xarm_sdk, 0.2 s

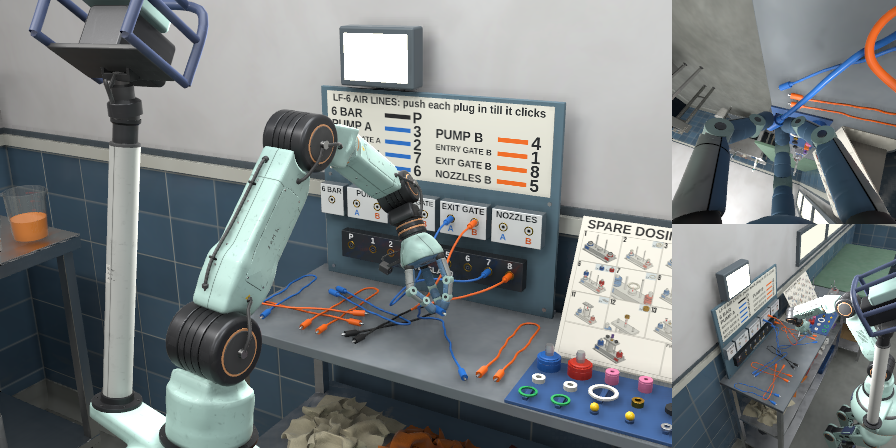R 464 -84 992, -14 -57 -81, 97 -25 1, 5, tips 0 -21 145, 3 2 146, -6 1 147. Base. Camera -728 -995 1677, 67 67 -32, 70 -71 -3
arm.set_servo_cartesian([464.3, -83.9, 991.5, 179.4, 35.8, 75.2])
arm.set_gripper_position(29)
arm.move_thumb(0.0, -21.3, 144.9)
arm.move_index(3.4, 2.0, 146.2)
arm.move_middle(-6.0, 1.0, 147.4)
base.move(0.0, 0.0, 0.0)

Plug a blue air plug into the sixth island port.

arm.set_servo_cartesian([476.5, -53.1, 1014.5, 179.8, 35.5, 94.4])
arm.set_gripper_position(248)
arm.move_thumb(0.0, 9.7, 125.9)
arm.move_index(-34.6, -20.0, 103.2)
arm.move_middle(35.0, -20.0, 102.4)
base.move(0.1, 0.0, 0.0)
